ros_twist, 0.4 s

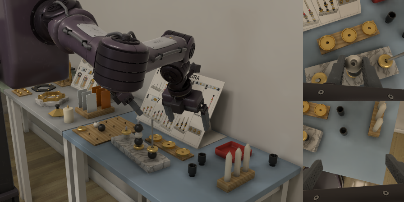R 392 -346 270, 41 13 -90, 29 -96 0, 110. L 460 -10 188, 54 -27 -80, -45 -89 0, 28. Base. Camera -353 -1063 709, 60 72 -34, 77 -64 0

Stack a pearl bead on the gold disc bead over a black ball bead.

right_twist: {linear: {x: 0.000, y: -0.001, z: 0.000}, angular: {x: 0.00, y: 0.00, z: 0.00}}
right_gripper: {position: 0.110}
left_twist: {linear: {x: -0.034, y: -0.195, z: 0.069}, angular: {x: 0.00, y: 0.00, z: 0.00}}
left_gripper: {position: 0.022}
cmd_vel: {linear: {x: 0.000, y: 0.000}, angular: {z: 0.000}}
